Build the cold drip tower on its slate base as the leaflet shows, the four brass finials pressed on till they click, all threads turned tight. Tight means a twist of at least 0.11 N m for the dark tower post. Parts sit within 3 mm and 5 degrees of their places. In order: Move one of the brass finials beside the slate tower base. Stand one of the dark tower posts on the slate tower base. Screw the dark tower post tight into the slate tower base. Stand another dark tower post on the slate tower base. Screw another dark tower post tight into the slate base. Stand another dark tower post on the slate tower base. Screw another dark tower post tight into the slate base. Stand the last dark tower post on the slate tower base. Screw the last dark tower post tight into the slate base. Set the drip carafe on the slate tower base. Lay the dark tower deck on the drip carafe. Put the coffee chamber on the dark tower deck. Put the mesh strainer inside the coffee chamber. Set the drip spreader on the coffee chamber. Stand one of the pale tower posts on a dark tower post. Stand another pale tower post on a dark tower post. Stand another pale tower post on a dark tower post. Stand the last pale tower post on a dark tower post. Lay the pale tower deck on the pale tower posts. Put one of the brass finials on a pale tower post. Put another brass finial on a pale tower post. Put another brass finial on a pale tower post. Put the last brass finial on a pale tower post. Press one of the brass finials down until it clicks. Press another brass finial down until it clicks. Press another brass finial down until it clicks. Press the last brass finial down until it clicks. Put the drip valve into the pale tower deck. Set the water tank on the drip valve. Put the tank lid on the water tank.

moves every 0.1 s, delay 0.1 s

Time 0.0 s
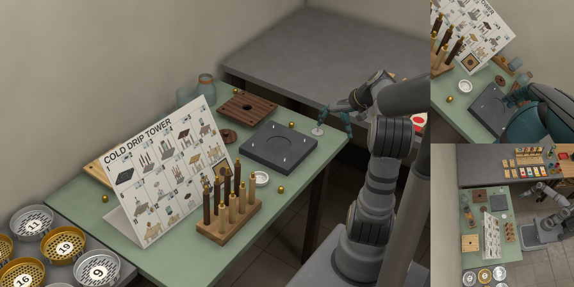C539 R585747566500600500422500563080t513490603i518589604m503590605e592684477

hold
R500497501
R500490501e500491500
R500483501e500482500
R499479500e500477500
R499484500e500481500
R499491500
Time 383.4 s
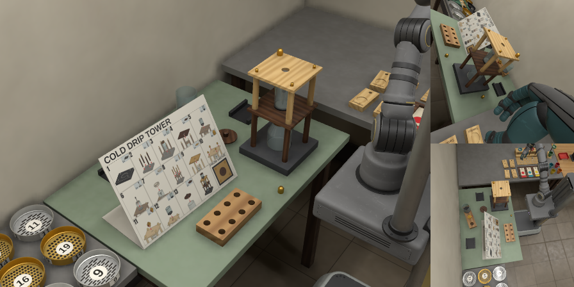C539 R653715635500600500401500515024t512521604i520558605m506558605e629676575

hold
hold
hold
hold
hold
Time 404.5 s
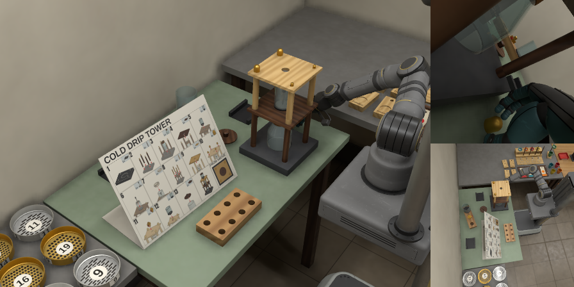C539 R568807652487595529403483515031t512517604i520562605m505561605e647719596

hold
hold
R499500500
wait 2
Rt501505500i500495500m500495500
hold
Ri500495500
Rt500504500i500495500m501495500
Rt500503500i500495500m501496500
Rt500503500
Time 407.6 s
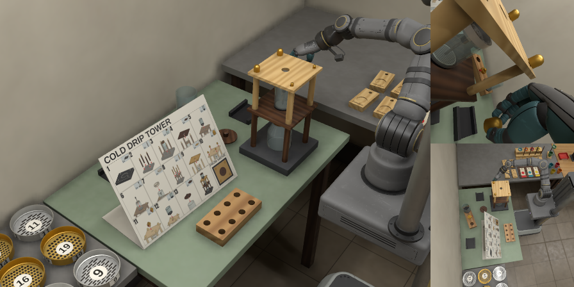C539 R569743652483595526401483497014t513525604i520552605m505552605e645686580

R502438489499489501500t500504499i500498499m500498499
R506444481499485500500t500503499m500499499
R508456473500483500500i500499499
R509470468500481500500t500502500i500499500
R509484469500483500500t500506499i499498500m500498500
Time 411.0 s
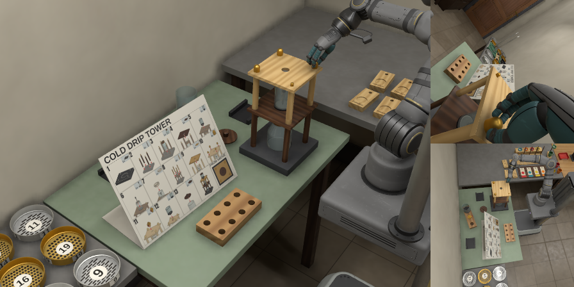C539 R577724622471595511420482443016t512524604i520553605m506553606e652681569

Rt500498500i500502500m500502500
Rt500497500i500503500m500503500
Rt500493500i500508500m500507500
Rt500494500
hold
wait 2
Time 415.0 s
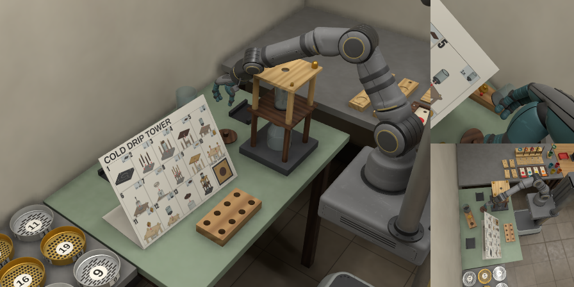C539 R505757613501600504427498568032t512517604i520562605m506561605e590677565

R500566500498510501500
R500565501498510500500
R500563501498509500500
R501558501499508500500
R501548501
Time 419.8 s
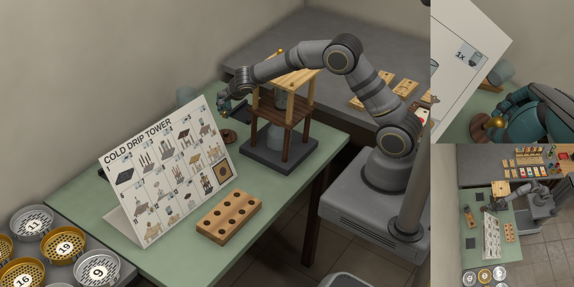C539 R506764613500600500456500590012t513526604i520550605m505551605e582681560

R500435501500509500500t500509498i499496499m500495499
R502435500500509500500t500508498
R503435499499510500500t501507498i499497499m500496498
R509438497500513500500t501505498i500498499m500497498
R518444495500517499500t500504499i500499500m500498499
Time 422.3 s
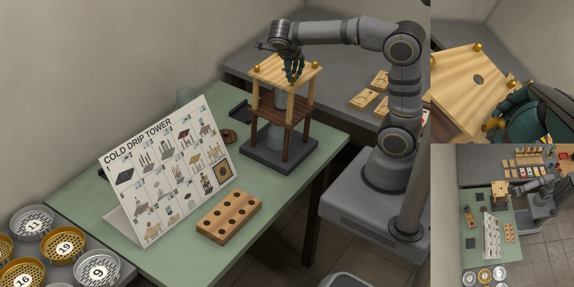C539 R556721596500600500563500578014t513525604i520551605m505552605e612663540

Rt500502500m500498500
Rt501505499m500497499
R500500502t501507498i499497499m500496499
Rt501506499i499498499m500497499
Rt500504499m500498499
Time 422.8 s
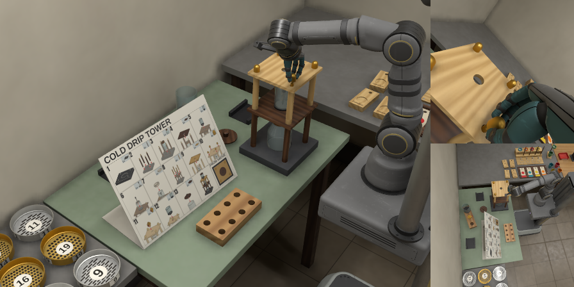C539 R556721596500600500563500578014t513525604i520551605m505551606e612663540

Rt500503499
Ri500499500
Rt500504499
Rt501508498i500497499m500496499
R500502501t501510497i499495498m500495498
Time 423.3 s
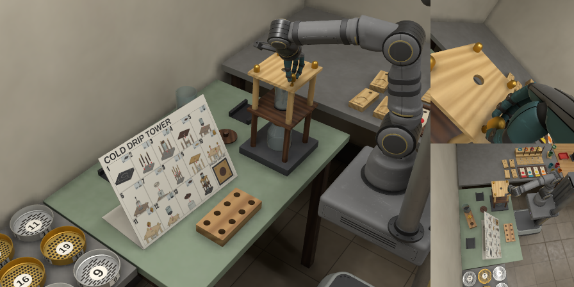C539 R556721596500600500563500578014t513524604i520551605m505552605e611663541

R499505501
R499508501t500509498i499496499
R499509501
R500509501t500510498m499495498
R500508501t501509498
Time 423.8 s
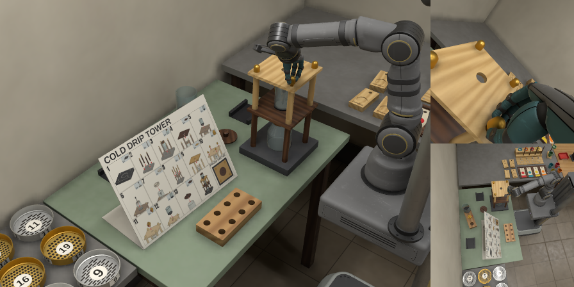C539 R556724596500600500563500578013t513525604i520550605m506551605e611663541

Rt501507498i500497499m500496499
R500502501t500505499i500498499m500497499
Rt500504499m500498499
Rt500503499i500499500m500498499
Rt500502499
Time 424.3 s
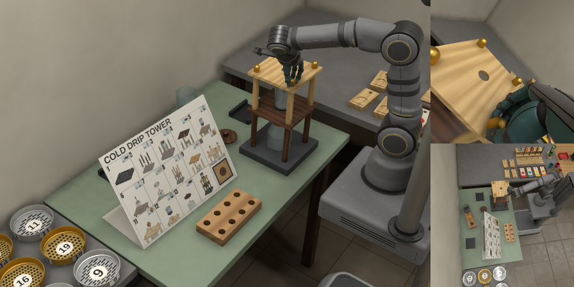C539 R556725596500600500563500578014t513525604i520551605m505552605e610663541

Rt500502500i500499500m500499500
Rt500501500
Rt500500501i500500499m500501500
Rt500499500i500502500m500501500
Rt500498500i500503500m500502500
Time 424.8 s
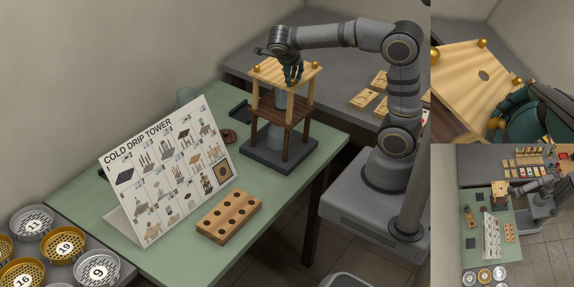C539 R556725597500600500563500578016t513523605i520551605m505552606e611663541

Rt500498499i500503500m500503500
Rt500497500i500503500m500504500
Rt500498500
Rt500499500i500503500
hold
hold
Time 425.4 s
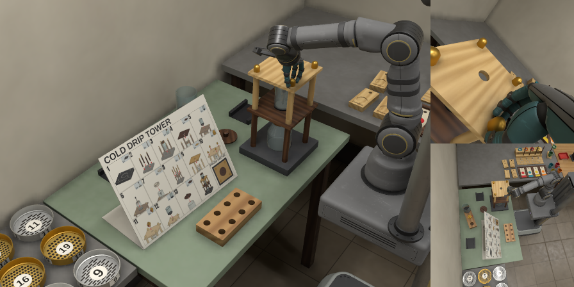C539 R556725597500600500562500578023t512521604i520556605m505557606e610663541

Ri500501500m500501499
R500498501
R500493501
R500487501
R500483501
R500482501
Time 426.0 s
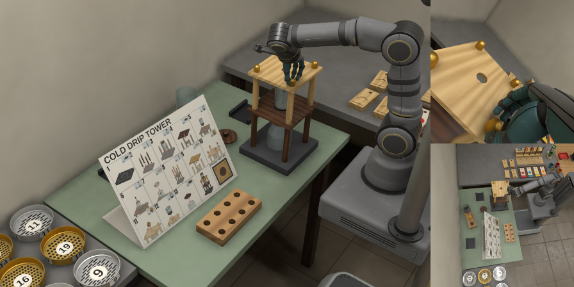C539 R556723597500600500563500578024t512521604i520557605m505558605e611663541

R500487501
hold
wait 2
Ri500501500
Rt513504500i500510501m500504502
Rt533521493i502530498m500522504
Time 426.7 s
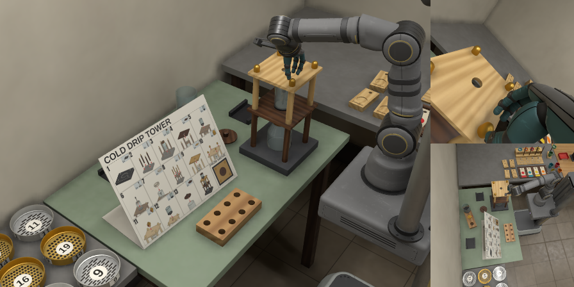C539 R556719597500600500563500578024t512521604i520557605m505558605e611663541

Rt543538481i502550487m500548497
Rt532550468i501549479m499559485
Rt504552462m498548479
Rt492534473i500516486m498525484
Rt487518487i500508493m499509492
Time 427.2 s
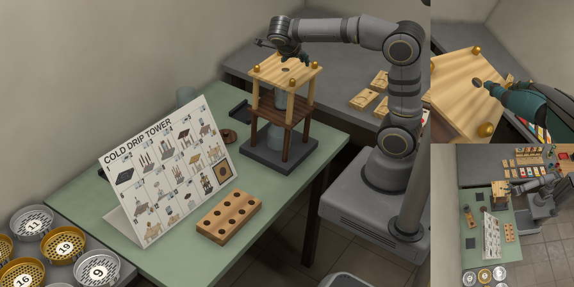C539 R556719597500600500563500578033t561569576i522612589m505617597e611663541

Rt492505498i500504496m500505495
Ri500502498
R500502501501500499500m500502497
R500506502504499498500m500502498
R501512504508496496500t500501499
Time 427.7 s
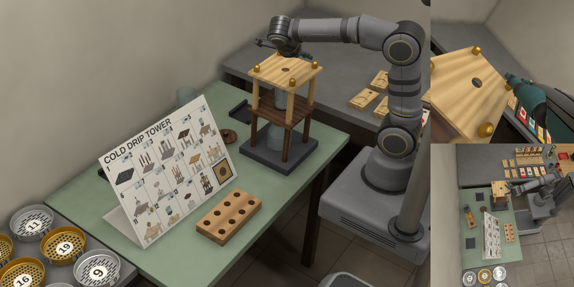C539 R556719597500600501563499578025t547587563i522620582m504629586e611663541

R501516506511494494500m500501498
R501517506512494493500m500502498
R500516505511495494500
R500515505511495495500m500501498
R501514505511495495500m500502498
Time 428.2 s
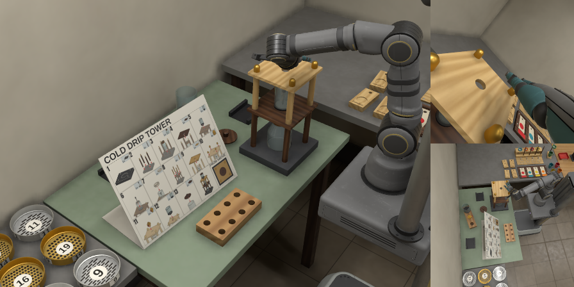C539 R556725599508598515556483581024t547587562i522620582m504629586e610663541

R501515506512495494500
R500515505512495494500m500501498
R499514505511495495500m500502498
R499513505511495496500
R500514506512495496500m500501498
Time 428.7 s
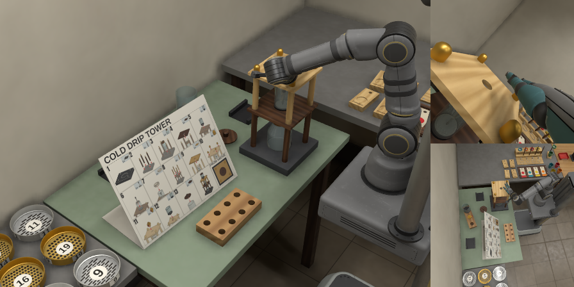C539 R556731601514593533548464580024t547587562i522620582m504628587e607664541

R500516506513494495500m500502498
R499514506511495495500
R499510504508496496500m500501498
R500508503505498498500m500502498
R501507502
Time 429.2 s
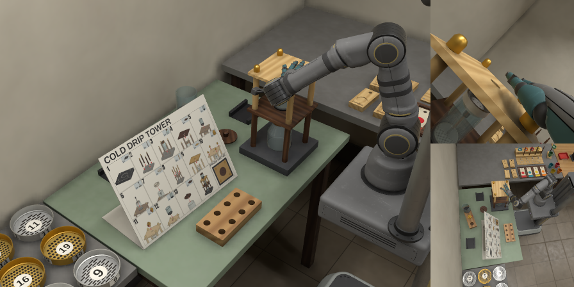C539 R556737604517585550539448576025t547587562i522620582m504629586e602665543

R501508502m500501498
R500509502m500501498
hold
Rm500501498
R500507501
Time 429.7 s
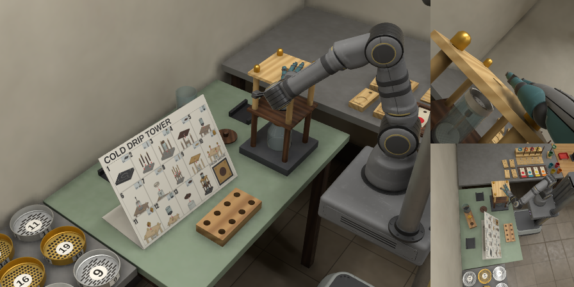C539 R556738604517584551538447576024t547587562i522620582m504628587e600666543

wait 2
R500508502
R500509502
R500511503
R500513503
R500514503
R500513502
R500508502
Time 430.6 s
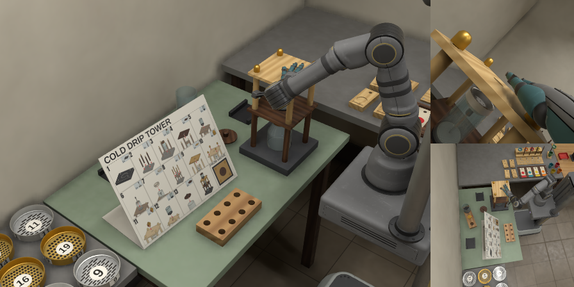C539 R556739604516585550538448576023t547587562i522620582m504627588e600666543

R500503502
R501498502
R501494501
R501494501
hold
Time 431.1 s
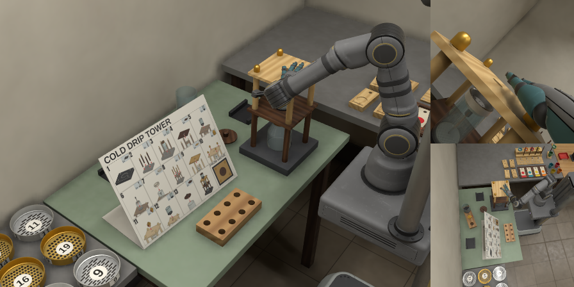C539 R556738604517585550538447576023t547587562i522620582m504627588e601666543

hold
hold
hold
R499495502
R497490503500499500500
R488487510500497500500
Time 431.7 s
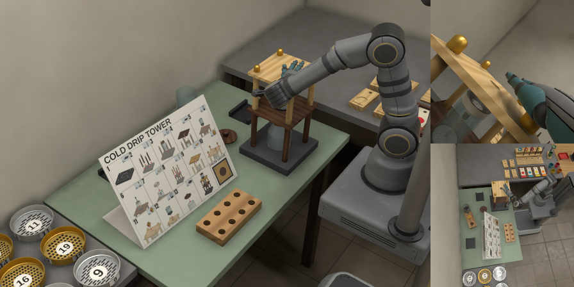C539 R556736604517584552538446575023t547587562i522620582m504627588e602665542

R479489517500494500500
R467494526500491500500
R459498532500488500500
R454500535500487500500
R454501535500487501500
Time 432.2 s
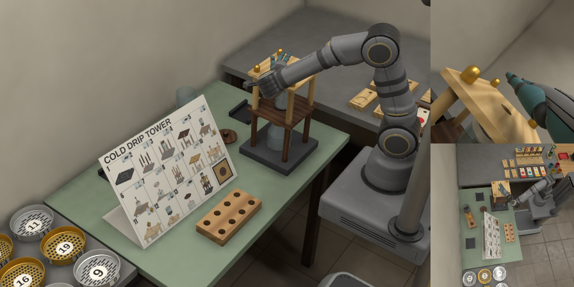C539 R546732612512584553531446579023t547587562i522620582m504627588e598667545

R461504531500489501500
R469508524500490501500
R481513515
R490514508
R497514503
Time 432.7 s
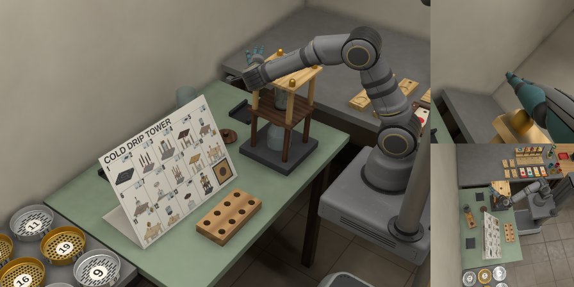C539 R529735624504584554518446583023t547587562i522620582m504627588e589672550

R499511501
R500510500
R500511501
R499512502
R499514502
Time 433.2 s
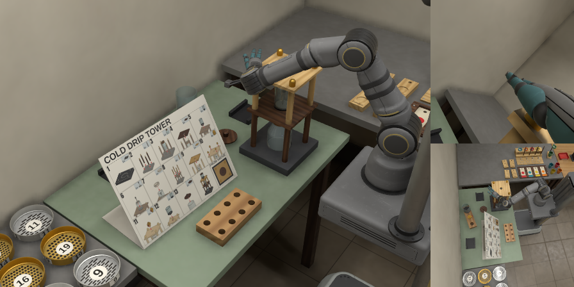C539 R528738625503584554518447583023t547587562i522620582m504627588e587673551

hold
hold
R499508502
R500502501
R500495501
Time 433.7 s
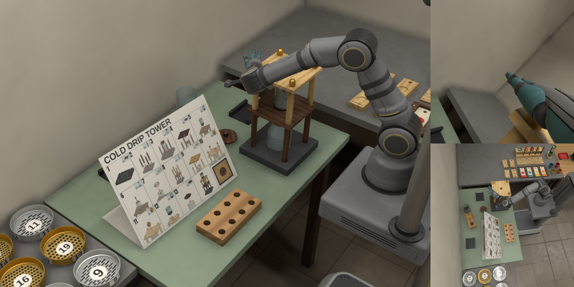C539 R528739624503585552517448584023t547587562i522620582m504627588e587674551

R500488500
R500485501
R501485500
R501490501
hold
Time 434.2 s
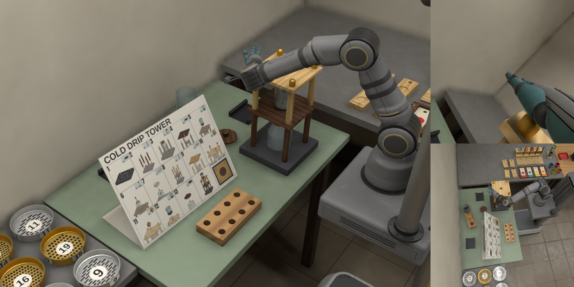C539 R528734624503584554518447583023t547587562i522620582m504627588e589672550

hold
hold
R500493500
R500485500500499500500
R500470500
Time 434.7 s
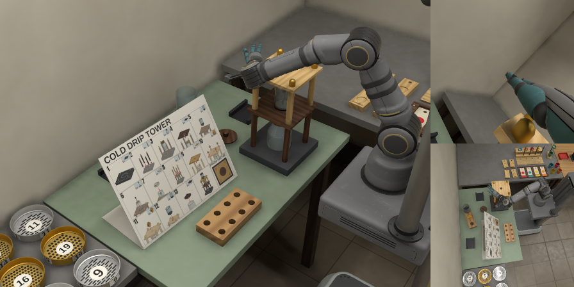C539 R528733625503584554518446583023t547587562i522620582m504627588e589672550

R501457501500497500500
R501445501500495500500
R501438501500493500500
R501434501500492500500
R501432501500491500500
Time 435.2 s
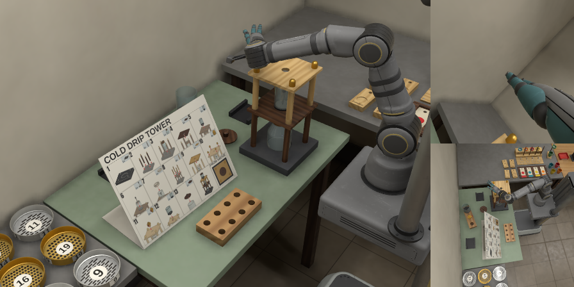C539 R528714625500584554513446583023t547587562i522620582m504627588e597668547

R501432501500491500500
R501432501500491500500
R501432500500491500500
R501433500500490500500
R506434500500488500500
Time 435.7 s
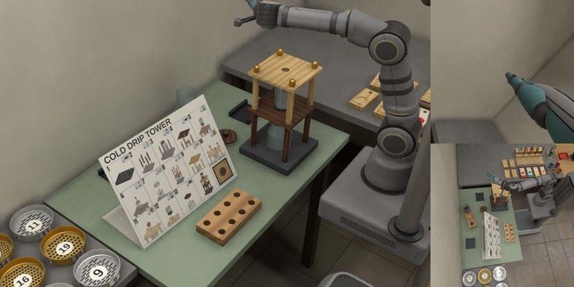C539 R528684624493584553502447585023t547587562i522620582m504627588e605665544

R512437500501485500500
R520446499500482501500
R527458498500479500500
R530473498500479500500
R530484498501481500500
